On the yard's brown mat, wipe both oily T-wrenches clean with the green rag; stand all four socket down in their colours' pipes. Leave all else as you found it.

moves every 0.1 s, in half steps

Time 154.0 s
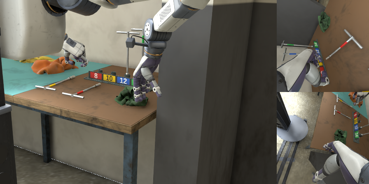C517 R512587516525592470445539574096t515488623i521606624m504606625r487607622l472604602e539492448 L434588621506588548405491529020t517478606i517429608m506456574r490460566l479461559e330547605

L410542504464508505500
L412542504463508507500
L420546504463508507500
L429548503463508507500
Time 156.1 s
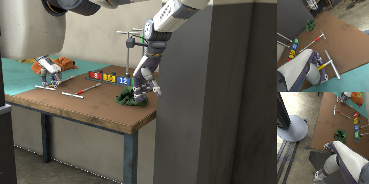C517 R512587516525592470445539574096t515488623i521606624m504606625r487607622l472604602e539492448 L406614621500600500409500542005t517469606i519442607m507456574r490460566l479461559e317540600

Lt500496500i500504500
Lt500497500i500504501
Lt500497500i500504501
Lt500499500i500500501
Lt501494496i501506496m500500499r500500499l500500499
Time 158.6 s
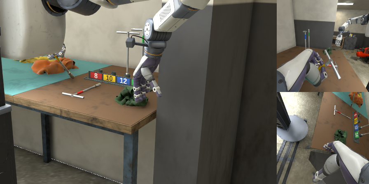C517 R512587516525592470445539573096t515488623i521606624m504606625r487607622l472604602e539492448 L412581629521563425407536505000t518463605i519446608m507455562r490458556l478459551e331545607

L512470528468480496500e513518497
L511472530469480498500e515526491
L513478528469480498500e518532488
L515478531469478500500e516532487
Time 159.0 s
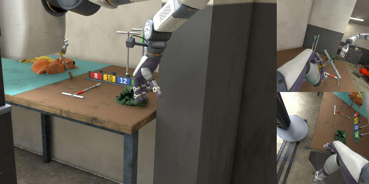C517 R512587516525592470445539574096t515488623i521606624m504606625r487607622l472604602e539492448 L415574635534543416409537482000t518463605i519446608m507455562r490458556l478459551e335550606

L513478530469478500500e514532485
L512480532468478502500e512526486
L514482533470476503500t502484491i504517487r500499500e507522487
L516486535472476503500e503518486
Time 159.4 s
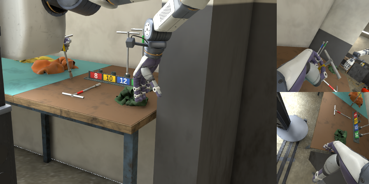C517 R512587516525592470445539574096t515488623i521606624m504606625r487607622l472604602e539492448 L418569642547523415413529459000t518463605i519446608m507455562r490458556l478459551e337555603

L516488535472476505500e499512489
L516490533473474508500e495512488
L516492535473474508500e496516484
L514494535473474508500e493512488
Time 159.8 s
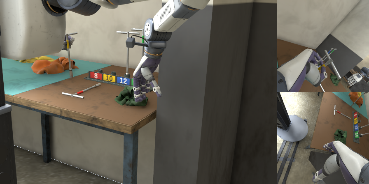C517 R512587516525592470444539573096t515488623i521606624m504606625r487607622l472604602e539492448 L422566650562508422422515439000t518463605i519446608m507455562r490457556l478459551e337559601

L521492532475476510500e490504491
L547476518482482506500e502500500
L576460501489490501500
L594450489
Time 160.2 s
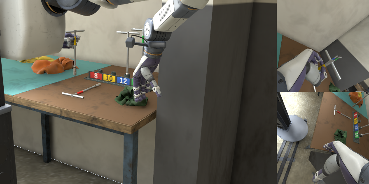C517 R512587516525592470445539573096t515488623i521606624m504606625r487607622l472604602e539492448 L433561656573499432432500427000t518463605i519446608m507455562r490457556l478459551e339559601

L597450485499498498500
L599458486
L601470484499500498500
L603484483e566500515
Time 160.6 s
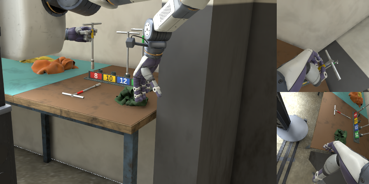C517 R512587516525592470445539573096t515488623i521606624m504606625r487607622l472604602e539492448 L454552653573497432432500427000t518463605i519446608m507455562r490457556l478459551e350560604

L601498484e567500511
L588504487499498498500t502485492i504517486e564500506
L571504489e555502502
L548502491e539500502
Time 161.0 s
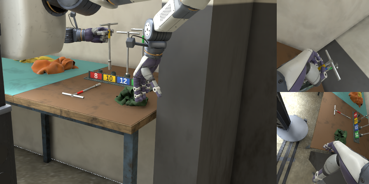C517 R512587516525592470444539573096t515488623i521606624m504606625r487607622l472604602e539492448 L474552650573495432432500426000t517463605i519446608m507455562r490457556l478459551e364560606

L530500495
L513498497
hold
hold
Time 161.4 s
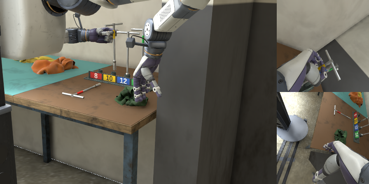C517 R512587516525592470445539573096t515488623i521606624m504606625r487607622l472604602e539492448 L478552649574495433433500426000t517463605i519446607m507455562r490457556l478459551e367560606

L500500500
L500500500
hold
L498500500
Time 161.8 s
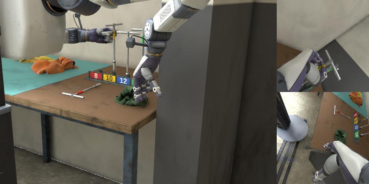C517 R512587516525592470445539574096t515488623i521606624m504606625r487607622l472604602e539492448 L478552649574495433433500426000t517463605i519446607m507455562r490457556l478459551e367560606

L498502500500500502500
L498504500498500501500
L498504500498500501500
hold
